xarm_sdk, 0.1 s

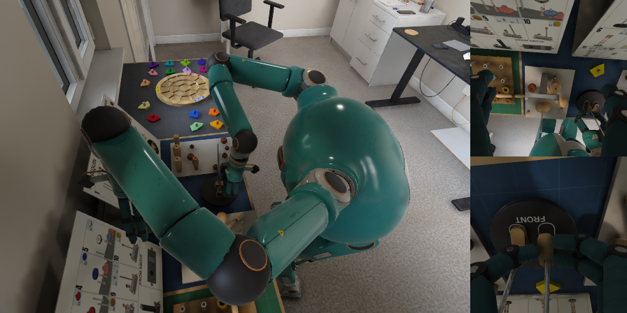R 339 68 46, 22 6 -97, -32 95 -2, 13, tips 0 -18 131, 12 11 131, -12 11 131. L 500 322 289, 0 0 -100, 36 -93 0, 126, tips 0 75 145, 12 -74 147, -12 -74 147. Base. Camera 258 621 822, 7 -68 -73, -99 -14 4
right.set_servo_cartesian([339.4, 68.2, 46.3, -179.0, 13.0, -161.0])
right.set_gripper_position(84)
right.move_thumb(0.0, -18.2, 130.5)
right.move_index(11.5, 11.4, 130.6)
right.move_middle(-11.5, 11.4, 131.1)
left.set_servo_cartesian([499.7, 321.9, 289.4, -179.9, -0.1, 20.9])
left.set_gripper_position(850)
left.move_thumb(0.0, 75.1, 145.4)
left.move_index(11.5, -74.0, 146.5)
left.move_middle(-11.5, -74.1, 146.5)
base.move(0.0, 0.0, 0.0)

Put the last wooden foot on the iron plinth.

right.set_servo_cartesian([338.3, 68.5, 33.3, -179.7, 12.6, -161.1])
right.set_gripper_position(0)
right.move_thumb(0.0, -11.3, 126.8)
right.move_index(11.5, 5.8, 127.3)
right.move_middle(-11.5, 6.7, 128.9)
left.set_servo_cartesian([499.3, 322.0, 289.0, -179.9, -0.1, 20.9])
base.move(-0.3, 0.1, 0.0)
